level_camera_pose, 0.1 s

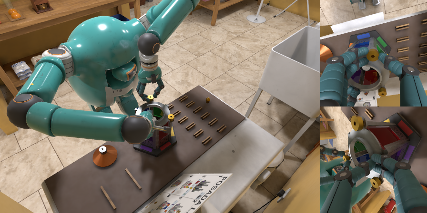R -35 597 463, 12 74 67, -12 68 -73, 0, tips 0 -5 144, 12 4 146, -12 5 146. L -36 589 597, 0 100 0, 92 0 40, 18, tips 0 18 146, 12 -18 146, -12 -17 146. Base. Camera 777, 0 74 67, 100 0 0
R491649366512574567488568427000t500500500i500500500m500500500 L491647399500600500592500540018t500500500i500500500m500500500 B500500500

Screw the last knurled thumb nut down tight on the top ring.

R491650366512574566488567427000t500502499i500499499m500499499 L491647399500600500596500528002t500500499i500503500m500502501
